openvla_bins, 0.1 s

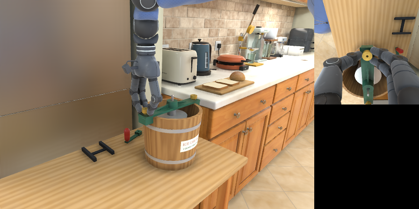R -37 11 770, -1 94 33, -61 -27 75, 19, tips 0 -23 177, 15 19 178, -15 19 178. Base. Camera 513, 2 -94 -34

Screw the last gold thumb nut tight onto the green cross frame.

128 128 128 129 94 116 43 128 128 128 128 129 128 128 128 128 128 128 128
